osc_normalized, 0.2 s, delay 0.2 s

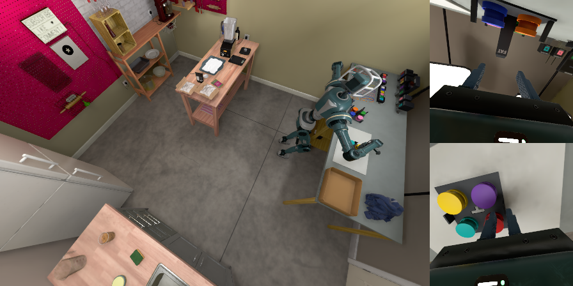R 374 -337 81, 1 1 -100, -32 -95 -1, 22. L 359 265 118, 91 -40 1, 40 91 -2, 68. Base. Camera -783 -1209 1476, -15 39 -91, 96 28 -4

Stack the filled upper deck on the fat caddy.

[0.000, -0.002, 0.000, 0.000, 0.000, 0.000, 0.60, 0.000, 0.000, 0.000, 0.000, 0.000, 0.000, -0.23, 0.000, 0.000, 0.000]
